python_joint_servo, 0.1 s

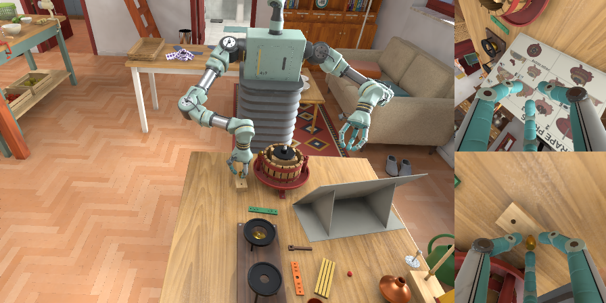R joints 58 30 -78 99 97 -109 -101, 464 -132 63, 0 0 -100, -93 -37 0, 31, tips 0 -24 146, 21 12 146, -20 12 147. L joints 26 61 -17 126 92 -89 38, 490 301 259, 56 -33 -76, -66 38 -65, 30, tips 0 23 146, 20 -12 147, -20 -12 146. Torso joints 423. Base. Camera 1449 -179 940, -79 -2 -61, -4 100 3
right.servo_j([1.008, 0.529, -1.356, 1.736, 1.687, -1.900, -1.757])
right.gripper.move(0.031)
right.move_thumb(0.000, -0.024, 0.146)
right.move_index(0.021, 0.012, 0.146)
right.move_middle(-0.020, 0.012, 0.147)
left.servo_j([0.457, 1.067, -0.298, 2.194, 1.605, -1.550, 0.671])
left.gripper.move(0.030)
left.move_thumb(0.000, 0.023, 0.146)
left.move_index(0.020, -0.012, 0.147)
left.move_middle(-0.020, -0.012, 0.146)
torso.move(0.423)
base.move(0.000, 0.000, 0.000)

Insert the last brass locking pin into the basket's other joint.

right.gripper.move(0.026)
right.move_thumb(0.000, -0.020, 0.146)
right.move_index(0.017, 0.010, 0.146)
right.move_middle(-0.016, 0.010, 0.147)
left.servo_j([0.456, 1.068, -0.297, 2.194, 1.606, -1.548, 0.670])
left.move_index(0.019, -0.012, 0.147)
